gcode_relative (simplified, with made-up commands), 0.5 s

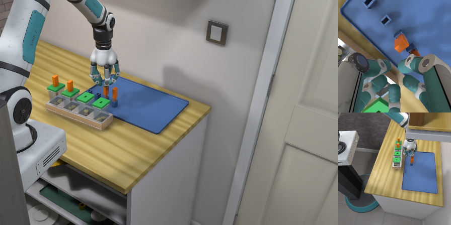R 615 25 131, 0 -1 -100, -23 -97 1, 26, tips 0 -22 146, 20 -7 145, 12 16 145, -13 17 145, -18 -6 145. Base. Camera -540 -639 894, 79 26 -56, 36 -93 8

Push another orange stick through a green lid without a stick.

G91 G1 X30.6 Y12.4 Z-4.5 A0.4 B0.2 C4.5 S29.5
M100 (thumb) 0.0 -2.0 1.6
M100 (index) 2.0 -0.4 1.6
M100 (middle) 0.8 1.9 0.9
M100 (ring) -1.2 1.4 0.9
M100 (little) -3.1 -0.8 0.9
